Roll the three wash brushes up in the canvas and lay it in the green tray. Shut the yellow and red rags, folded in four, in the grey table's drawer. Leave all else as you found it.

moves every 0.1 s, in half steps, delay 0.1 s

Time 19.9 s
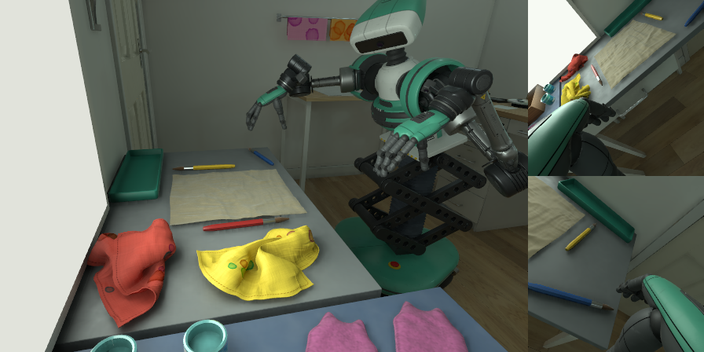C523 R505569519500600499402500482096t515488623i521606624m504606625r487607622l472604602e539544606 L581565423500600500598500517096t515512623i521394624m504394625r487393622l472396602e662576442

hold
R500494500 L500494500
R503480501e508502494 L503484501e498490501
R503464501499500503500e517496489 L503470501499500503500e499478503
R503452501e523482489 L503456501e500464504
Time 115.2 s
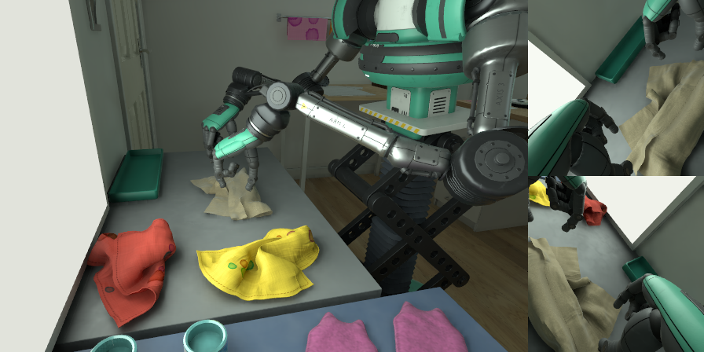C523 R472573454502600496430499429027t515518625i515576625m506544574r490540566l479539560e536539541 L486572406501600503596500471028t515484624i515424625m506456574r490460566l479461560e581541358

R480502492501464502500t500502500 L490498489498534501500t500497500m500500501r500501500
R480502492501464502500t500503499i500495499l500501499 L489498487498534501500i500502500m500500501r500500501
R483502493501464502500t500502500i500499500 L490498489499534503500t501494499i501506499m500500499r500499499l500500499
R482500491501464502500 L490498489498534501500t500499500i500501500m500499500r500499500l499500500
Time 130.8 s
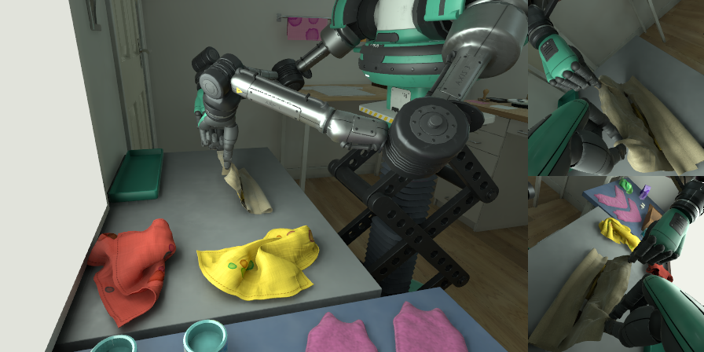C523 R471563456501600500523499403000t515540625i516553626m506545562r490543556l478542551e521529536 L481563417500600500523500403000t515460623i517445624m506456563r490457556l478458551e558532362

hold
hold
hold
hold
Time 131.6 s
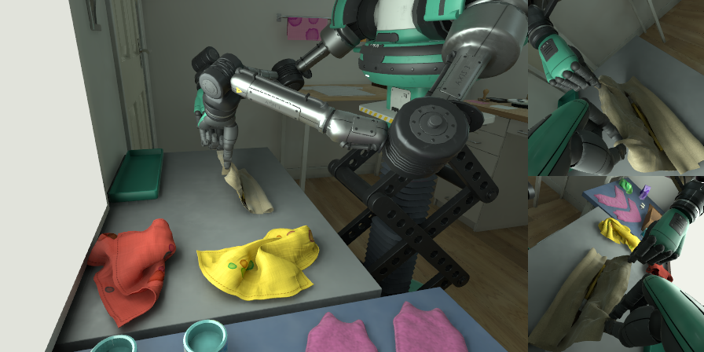C523 R471563456501600500523499403000t515540625i516553626m506545562r490543556l478542551e521529536 L481563417500600500523500403000t515460623i517445624m506456563r490457556l478458551e558532362

hold
hold
R500496500 L503496501
R503494501 L503492501
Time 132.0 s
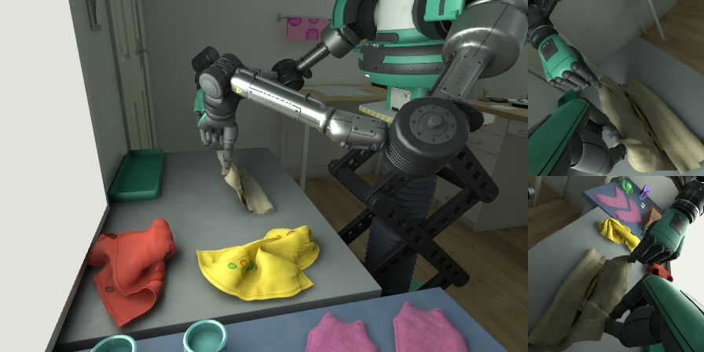C523 R471563456501600500523499403000t515540625i516553626m506545562r490543556l478542551e521529536 L481563417500600500523500403000t515460623i517445624m506456563r490457556l478458551e558532362

R504488500 L503488501
R505484502 L504484500
R505480502 L504482500
R507480501 L504480500
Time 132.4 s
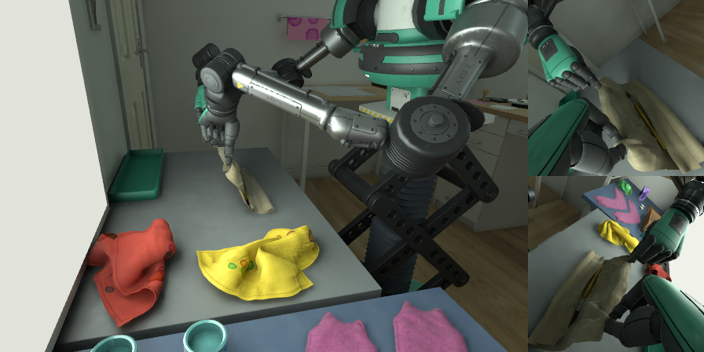C523 R472560456501600500523499403000t515540625i516553626m506545562r490543556l478542551e521529536 L482560418500600500523500403000t515460623i517445624m506456563r490457556l478458551e558531361

R507480501 L505478502
R507480501 L505480502
R507480501 L504480500
R507480501 L504480500
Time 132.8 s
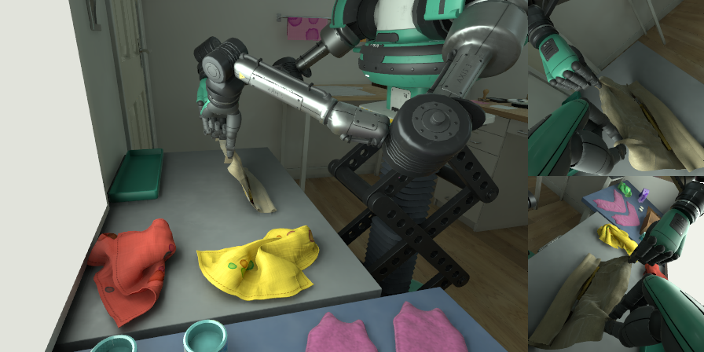C523 R473556457501600500523499403000t515540625i516553626m506545562r490543556l478542551e520528537 L483556418500600500523500403000t515460623i517445624m506456563r490457556l478458551e557531361

R507480501 L504480500
R505482502 L504482500
R504486503 L504486500
R503490501 L503490501
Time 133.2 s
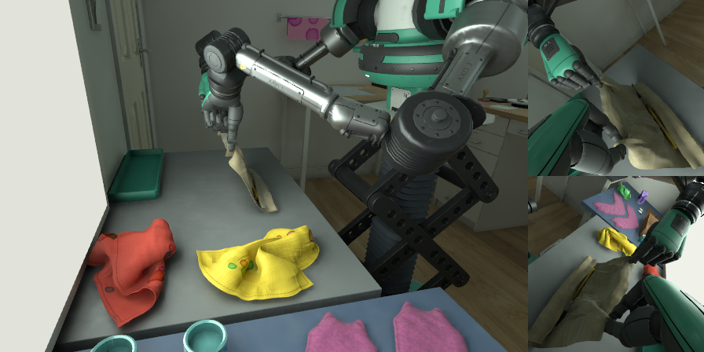C523 R474553457501600500523499403000t515540625i516553626m506545562r490543556l478542551e520527538 L483553418500600500523500403000t515460623i517445624m506456563r490457556l478458551e557530360

hold
hold
hold
hold
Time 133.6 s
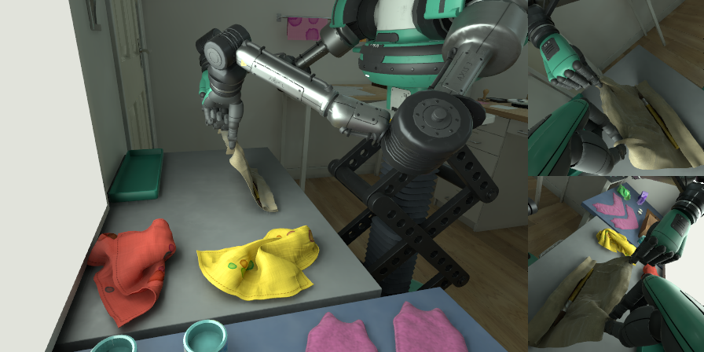C523 R474552457501600500523499403000t515540625i516553626m506545562r490543556l478542551e520527538 L483552418500600500523500403000t515460623i517445624m506456563r490457556l478458551e557530360

hold
R500498500 L500498500
R498494501 L497496499
R496490500 L496490500
R495488498 L495488498
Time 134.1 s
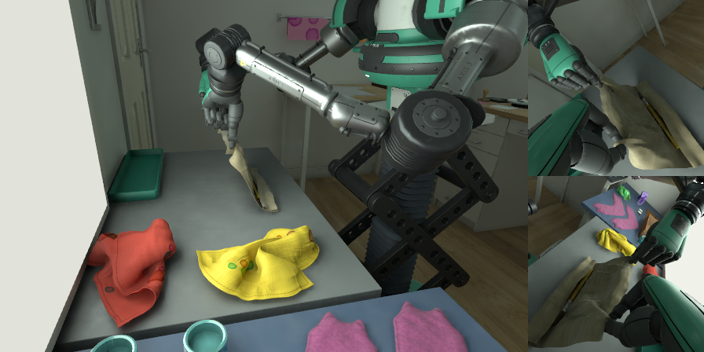C523 R474551457501600499523499403000t515540625i516553626m506545562r490543556l478542551e520527538 L483551418500600500523500403000t515460623i517445624m506456563r490457556l478458551e556529360

R495486498 L495486498
R493486499 L493486499
R493486499 L493484499
R493486499 L493484499
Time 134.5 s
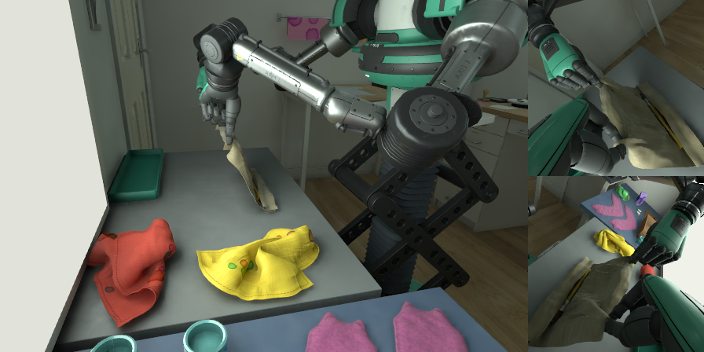C523 R473549456501600500523499403000t515540625i516553626m506545562r490543556l478542551e518526537 L482549418500600500523500403000t515460623i517445624m506456563r490457556l478458551e555528360

R493486499 L493486499
R493486499 L493486499
R495486498 L495486498
R495486498 L495486498
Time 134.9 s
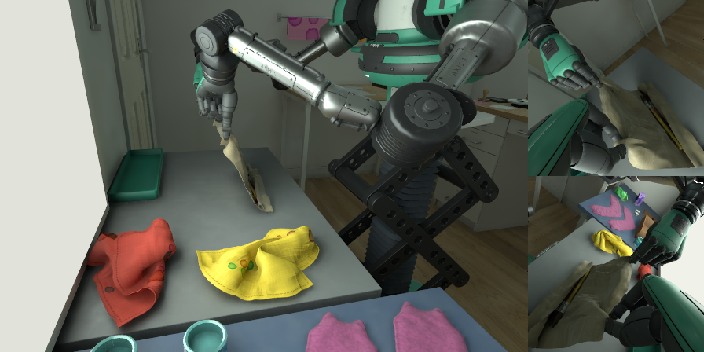C523 R471546456501600500523499403000t515540625i516553626m506545562r490543556l478542551e517524535 L480546417500600500523500403000t515460623i517445624m506456563r490457556l478458551e553527361

R496490500 L495490498
R497492499 L497492499
hold
R500498500 L500498500
